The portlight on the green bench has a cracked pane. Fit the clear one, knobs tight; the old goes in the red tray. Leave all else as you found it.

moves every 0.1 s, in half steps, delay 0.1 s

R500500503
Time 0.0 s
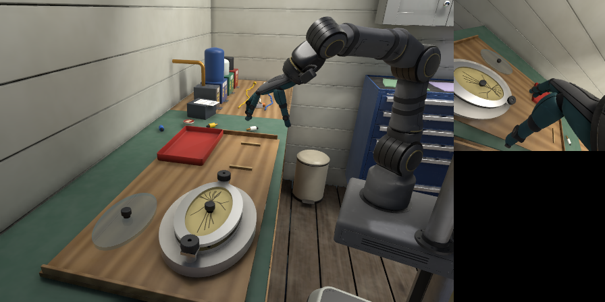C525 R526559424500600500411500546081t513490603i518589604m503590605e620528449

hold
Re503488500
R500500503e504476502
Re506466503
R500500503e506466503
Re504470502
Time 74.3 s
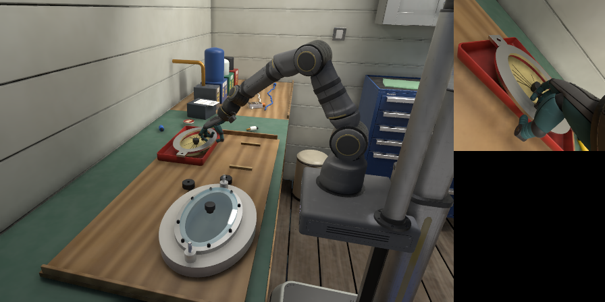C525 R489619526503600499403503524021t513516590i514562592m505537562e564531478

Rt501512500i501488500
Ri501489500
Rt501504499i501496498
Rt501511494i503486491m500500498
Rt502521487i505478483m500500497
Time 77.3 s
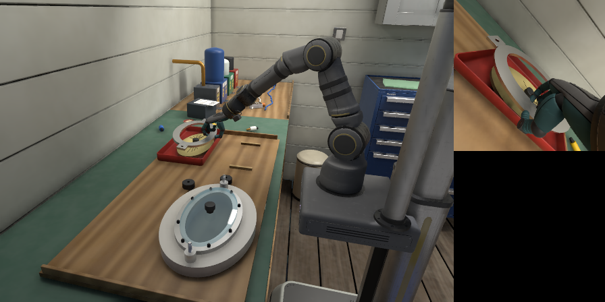C525 R489612526488599501404488524009t514524591i515555592m505537553e571527478

R500478500
hold
hold
hold
R500470497
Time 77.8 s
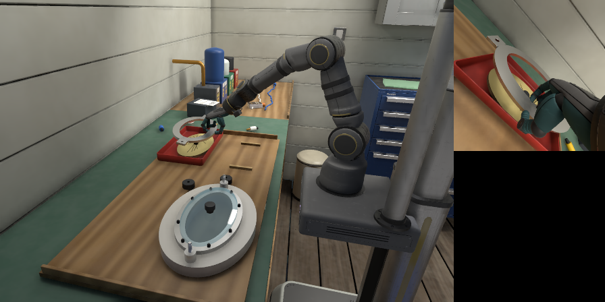C525 R489609526488599501404488524009t514524591i515555592m505537553e572527477

R502448487
R508444452
R515460413500500500500
R520478385500500497500
R520488376
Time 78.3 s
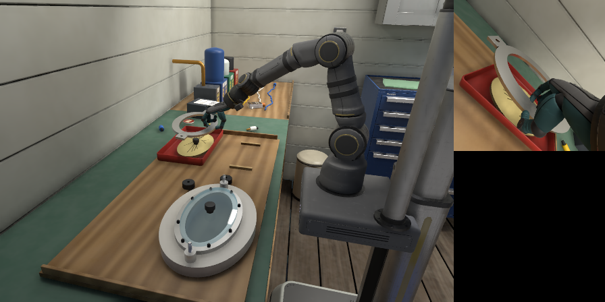C525 R491601512489599501404489524009t514524591i515555592m505537553e581523469

R520496376499500496500
R522498375
R520498374497500497500
R520496374499500499500
R520496376500500497500
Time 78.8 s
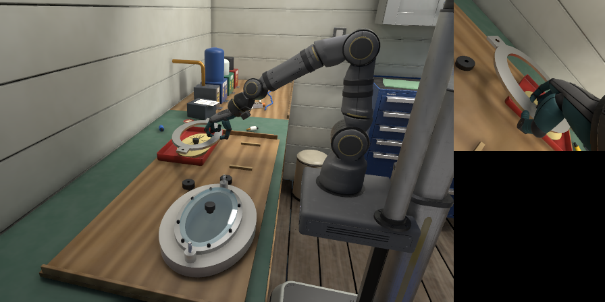C525 R496601483492600501403492524009t514524591i515555592m505537553e593521462

R520496376500500497500
R520498376497500497500
R519498375497500497500
R520498376497500497500
R520498376497500497500e508502485
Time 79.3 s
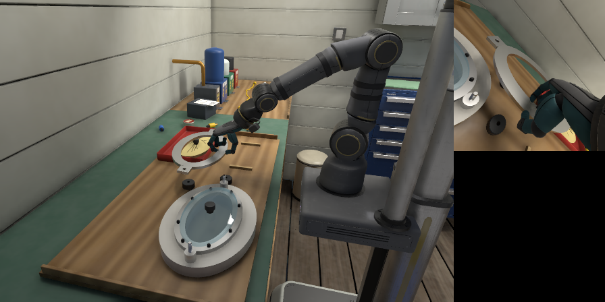C525 R500600454495600501403495524009t514524591i515555592m505537553e600521454

R520498376497500497500e498502491
R519498375497500497500e487500495
R520498376
R520496376499500499500
R520498376499500496500
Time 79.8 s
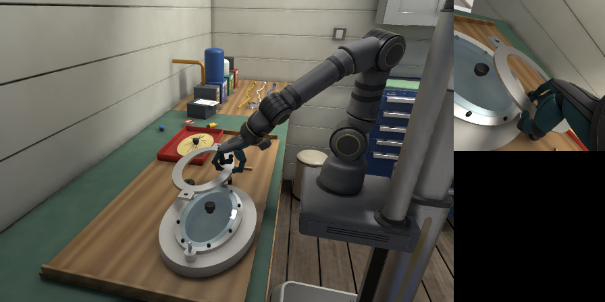C525 R505601425498600500403498524009t514524591i515555592m505537553e596521453

R520498382
R513500402
R511504425
R506508459
R504510483
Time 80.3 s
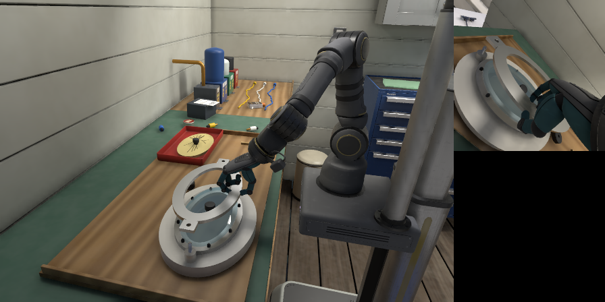C525 R508602404500600500403500524009t514524591i515555592m505537553e576523459

R500508500497500500500
R498506504
hold
hold
hold
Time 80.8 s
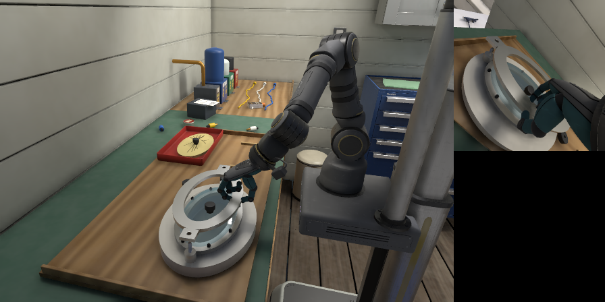C525 R508604403501600498403501524009t514524591i515555592m505537553e575524460

hold
hold
hold
R501496504
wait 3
R500508503501500504500
R503518503
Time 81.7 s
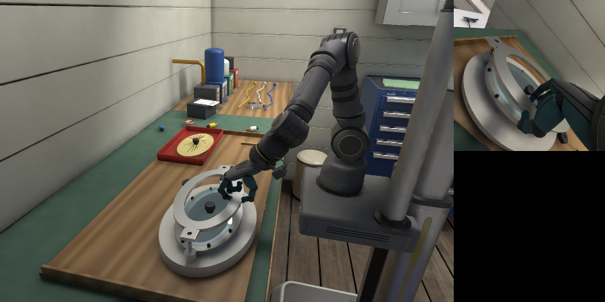C525 R509604404501600499403501524009t514524591i515555592m505537553e575524460

R503522503500498506500
R501518501
R500514503500500503500
R500512503
R500508503
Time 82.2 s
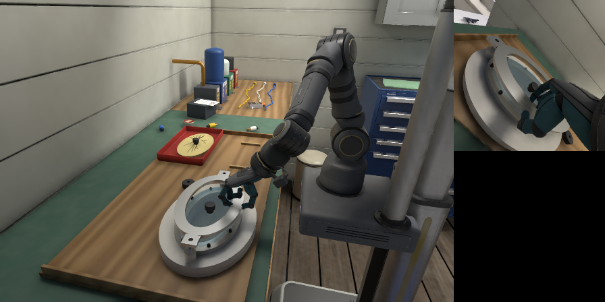C525 R509609404499600499403499524009t514524591i515555592m505537553e573524459

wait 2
Rt505523487i507473478m500501499
hold
R501498501500500503500
R503508503502500511500
R504518502503500521500
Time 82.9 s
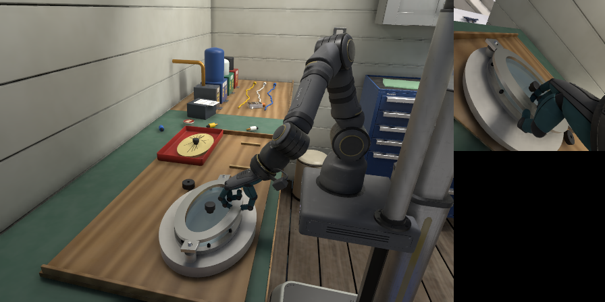C525 R509610404497600499403497523008t514526589i514555593m505538552e572525459

R504520502503500519500
R503514503501502513500
R503508503502502511500
R503502503504502513500
R501500501502500511500
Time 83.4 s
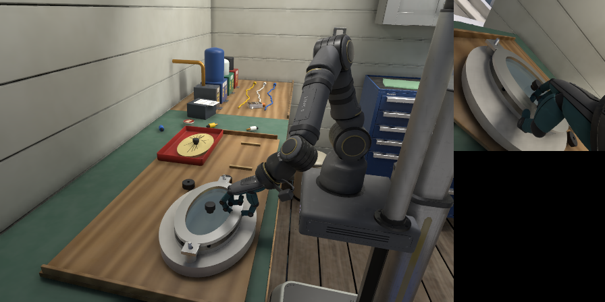C525 R509614404485599502404485523008t515526589i514555593m505538552e570525457

Rt504523489
hold
hold
R500500503500502500500t503518493i505477484
Rt501506498i502491496
Rt500499500i500500501
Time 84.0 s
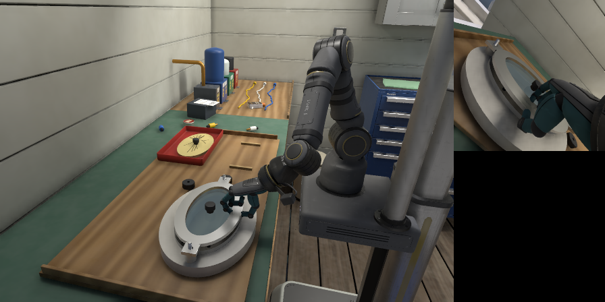C525 R509614404483598502404483523009t514525588i515555593m505538552e570526457

R501500501500500500500t500499500i499501500
Rt500498500i499501500
Rt500498500i500501499
Rt499494501i499506499m500500502
Rt499492501i499507498m500499505
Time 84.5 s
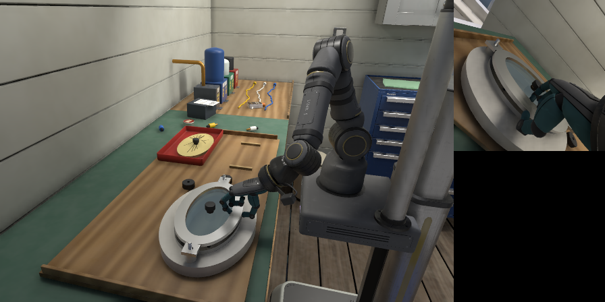C525 R509614404483598502404483523015t514521589i514560593m505538553e570526456

Rt499495501
Rt500498501i500501499m500500505
R500494503i500499500m500500505
R500478503i500498500
R498456504m500500503
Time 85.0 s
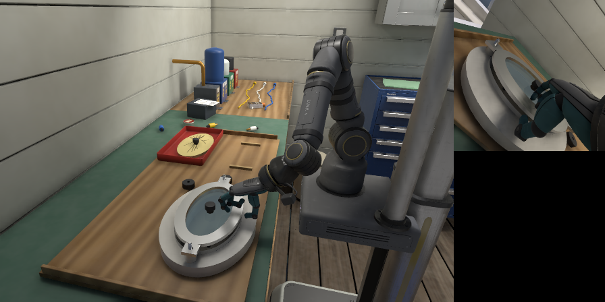C525 R509612404483598502404483523021t513516591i513563591m505537561e571525457

R492432512499500496500
R483418523499500490500
R467430544498500483500
R456452556498500477500
R455476557497500479500
